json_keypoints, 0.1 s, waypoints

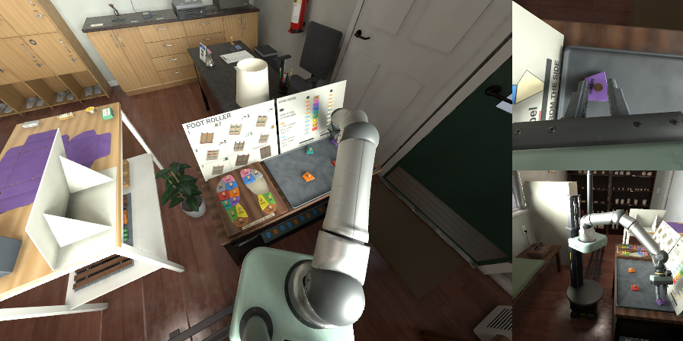R 800 -181 45, 34 -34 -88, -71 -71 0, 25. Base. Head 10 54. Camera 5 162 734, 58 10 -81, 17 -99 0
{"arm": {"points": [759.0, -140.4, 150.7, 815.6, -164.6, 45.2, 783.5, -196.8, 45.2]}, "base": [0.0, 0.0, 0.000], "head": [0.169, 0.943]}

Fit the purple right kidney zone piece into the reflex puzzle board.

{"arm": {"points": [758.8, -140.4, 140.7, 806.7, -173.5, 35.2, 792.3, -187.9, 35.2]}, "base": [-0.1, 0.2, 0.000], "head": [0.159, 0.943]}
